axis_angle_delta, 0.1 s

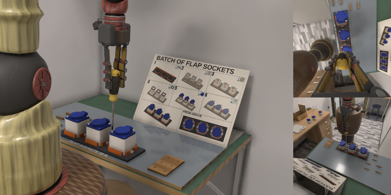R 507 168 258, 0 0 -100, 99 -11 0, 31. Camera -309 -507 559, 79 53 -31, 57 -82 5

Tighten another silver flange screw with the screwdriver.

position: 0.1 0.1 0.0; rotation: 0.00 0.00 1.00 28.5; gripper: 2.2
